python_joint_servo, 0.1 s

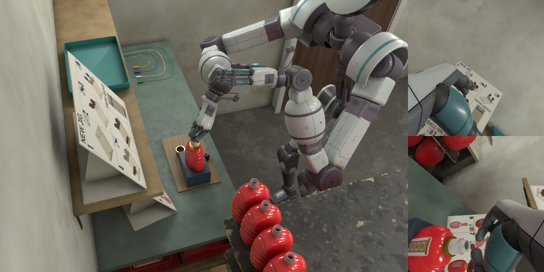R joints 77 33 -60 112 35 -77 1, 746 -29 1063, 43 -30 -85, 58 81 1, 6, tips 24 39 134, 26 77 135, 9 55 90. L joints 53 18 -22 141 5 -72 94, 633 24 1384, 61 -78 -14, -77 -54 -35, 119, tips 21 14 152, 30 -130 154, 6 -130 154. Torso joints 515. Base. Camera 1239 911 2188, -34 -59 -73, -88 48 3
right.servo_j([1.343, 0.573, -1.044, 1.952, 0.604, -1.338, 0.017])
right.gripper.move(0.006)
right.move_thumb(0.024, 0.039, 0.134)
right.move_index(0.026, 0.077, 0.135)
right.move_middle(0.009, 0.055, 0.090)
left.servo_j([0.932, 0.308, -0.375, 2.460, 0.095, -1.263, 1.641])
left.gripper.move(0.119)
left.move_thumb(0.021, 0.014, 0.152)
left.move_index(0.030, -0.130, 0.154)
left.move_middle(0.006, -0.130, 0.154)
torso.move(0.515)
base.move(0.000, 0.000, 0.000)

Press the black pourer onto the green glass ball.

right.servo_j([1.353, 0.570, -1.039, 1.953, 0.615, -1.350, 0.015])
right.gripper.move(0.008)
right.move_thumb(0.024, 0.038, 0.134)
right.move_index(0.026, 0.078, 0.135)
right.move_middle(0.009, 0.055, 0.092)
